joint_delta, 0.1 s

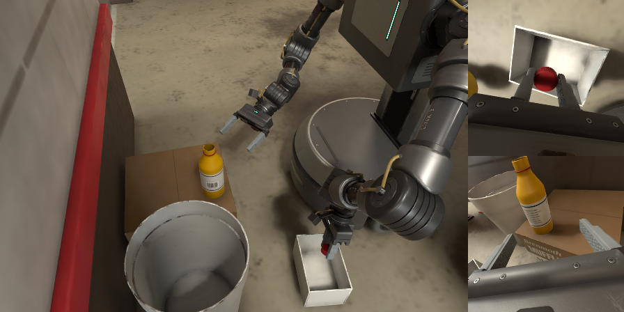R joints 17 20 -65 104 21 -31 -158, 515 7 357, 79 53 -31, 56 -83 0, 110. L joints 58 42 -125 109 -49 -56 -36, 316 357 178, 20 24 -95, -13 -95 -27, 37. Torso joints 284. Camera 675 772 1093, -13 -68 -72, -98 21 -2

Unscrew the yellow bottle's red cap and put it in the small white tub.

L499499499495506502495465
